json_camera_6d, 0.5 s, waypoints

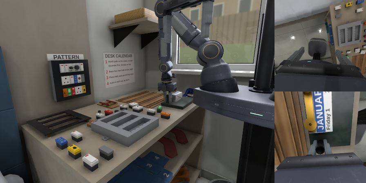R 200 58 990, 12 94 32, 78 11 -61, 22. L 123 -146 397, 3 98 21, -54 -16 82, 110. Base. Camera 1093, -3 -98 -21
{"right": {"position": [0.200, 0.058, 0.990], "rotation": [0.611, -0.320, 0.724, 0.783, 0.106, -0.613], "gripper": 0.022}, "left": {"position": [0.123, -0.146, 0.397], "rotation": [-0.838, 0.141, -0.526, -0.544, -0.162, 0.823], "gripper": 0.110}, "base": [0.000, 0.000, 0.000]}

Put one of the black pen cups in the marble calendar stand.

{"right": {"position": [0.201, 0.066, 0.992], "rotation": [0.611, -0.320, 0.724, 0.783, 0.106, -0.613], "gripper": 0.013}, "left": {"position": [0.123, -0.146, 0.397], "rotation": [-0.838, 0.141, -0.527, -0.544, -0.162, 0.823], "gripper": 0.110}, "base": [0.000, 0.000, 0.000]}
